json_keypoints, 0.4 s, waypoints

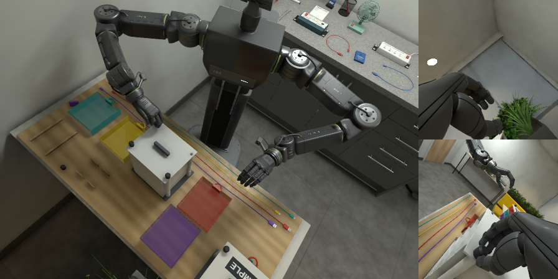R 421 -203 223, 10 24 -97, 33 91 26, 11, tips 12 25 105, 21 50 105, 5 48 105, -9 36 47, -18 35 42. L 546 147 281, 75 -44 -50, -43 25 -86, 26, tips 13 -20 104, 17 -59 105, 3 -58 105, -10 -59 102, -23 -61 92. Base. Camera 890 41 1010, -52 -4 -85, -30 94 14
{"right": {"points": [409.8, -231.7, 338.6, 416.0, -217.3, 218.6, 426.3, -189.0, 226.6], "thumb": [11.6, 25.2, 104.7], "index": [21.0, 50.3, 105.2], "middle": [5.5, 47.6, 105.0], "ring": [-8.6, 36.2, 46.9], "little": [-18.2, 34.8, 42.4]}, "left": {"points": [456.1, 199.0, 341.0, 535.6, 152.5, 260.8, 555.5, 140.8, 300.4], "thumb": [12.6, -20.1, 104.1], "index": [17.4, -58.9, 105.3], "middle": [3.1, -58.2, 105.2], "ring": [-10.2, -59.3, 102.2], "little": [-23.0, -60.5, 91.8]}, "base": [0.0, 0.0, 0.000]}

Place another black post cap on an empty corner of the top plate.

{"right": {"points": [410.0, -231.8, 337.9, 415.0, -220.6, 217.0, 427.7, -185.7, 226.8], "thumb": [11.7, 21.2, 104.9], "index": [21.0, 54.7, 105.4], "middle": [5.5, 50.9, 105.2], "ring": [-8.7, 36.4, 46.8], "little": [-17.8, 34.8, 42.4]}, "left": {"points": [456.3, 199.1, 341.0, 535.7, 152.5, 260.7, 555.7, 140.9, 300.5], "thumb": [12.7, -19.9, 104.1], "little": [-23.0, -60.6, 91.8]}}
